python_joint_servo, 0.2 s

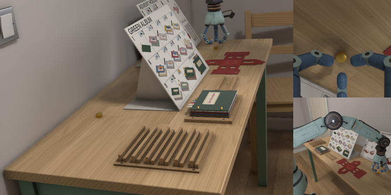R joints 35 54 60 6 58 -136, 510 -380 29, 0 -1 -100, -14 99 -1, 32, tips 0 -24 132, 20 12 133, -21 12 133. Torso joints 243. Base. Camera 107 1459 503, 36 -86 -35, -93 -35 -11
arm.servo_j([0.615, 0.942, 1.055, 0.107, 1.006, -2.378])
arm.gripper.move(0.032)
arm.move_thumb(0.000, -0.024, 0.132)
arm.move_index(0.020, 0.012, 0.133)
arm.move_middle(-0.021, 0.012, 0.133)
torso.move(0.243)
base.move(0.000, 0.000, 0.000)

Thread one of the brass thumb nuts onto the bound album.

arm.servo_j([0.614, 0.961, 1.046, 0.108, 0.996, -2.378])
arm.move_index(0.020, 0.012, 0.132)
arm.move_middle(-0.021, 0.012, 0.132)
